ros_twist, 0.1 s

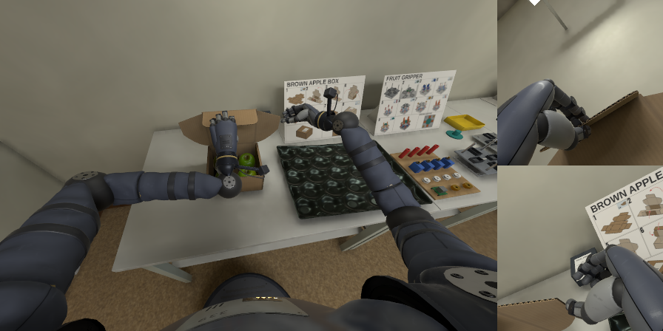R 676 -220 227, 33 83 -45, 93 -38 0, 31, tips 15 24 125, 21 70 126, 4 70 125, -12 71 122, -28 73 109. L 594 0 281, 97 -1 -25, -25 0 -97, 1, tips 15 -37 125, 20 -53 126, 4 -53 124, -13 -52 122, -27 -53 109. Camera 126 -9 608, 64 -7 -77, -12 -99 0

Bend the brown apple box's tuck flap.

right_twist: {linear: {x: 0.000, y: 0.000, z: 0.000}, angular: {x: 0.00, y: 0.00, z: 0.00}}
right_gripper: {position: 0.031}
right_thumb: {thumb_x: 0.000, thumb_y: 0.000, thumb_z: 0.000}
right_index: {index_x: 0.000, index_y: 0.000, index_z: 0.000}
right_middle: {middle_x: 0.000, middle_y: 0.000, middle_z: 0.000}
right_ring: {ring_x: 0.000, ring_y: 0.000, ring_z: 0.000}
right_little: {little_x: 0.000, little_y: 0.000, little_z: 0.000}
left_twist: {linear: {x: 0.000, y: 0.000, z: 0.000}, angular: {x: 0.00, y: 0.00, z: 0.00}}
left_gripper: {position: 0.005}
left_thumb: {thumb_x: -0.001, thumb_y: 0.019, thumb_z: 0.002}
left_index: {index_x: 0.000, index_y: -0.016, index_z: 0.003}
left_middle: {middle_x: 0.000, middle_y: -0.014, middle_z: 0.002}
left_ring: {ring_x: -0.001, ring_y: -0.015, ring_z: 0.002}
left_little: {little_x: 0.000, little_y: -0.016, little_z: 0.000}
